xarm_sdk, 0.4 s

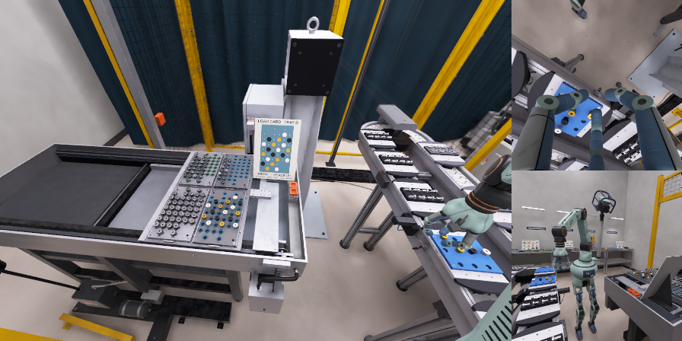R 360 -351 96, 0 1 -100, 100 3 0, 29, tips 0 -22 146, 20 11 147, -20 11 146. Base. Camera 54 212 626, 75 1 -66, 2 -100 0
arm.set_servo_cartesian([360.1, -350.7, 95.9, -179.9, -0.4, 91.7])
arm.set_gripper_position(174)
arm.move_thumb(0.0, -22.4, 146.4)
arm.move_index(19.6, 11.0, 146.8)
arm.move_middle(-19.8, 11.1, 146.1)
base.move(0.0, 0.0, 0.0)

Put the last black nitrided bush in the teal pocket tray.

arm.set_servo_cartesian([347.7, -441.8, 87.2, -179.8, 0.1, 87.2])
arm.set_gripper_position(175)
arm.move_thumb(0.0, -21.9, 146.1)
arm.move_index(19.2, 10.4, 146.2)
arm.move_middle(-19.4, 11.0, 146.0)
base.move(0.1, 0.0, 0.0)
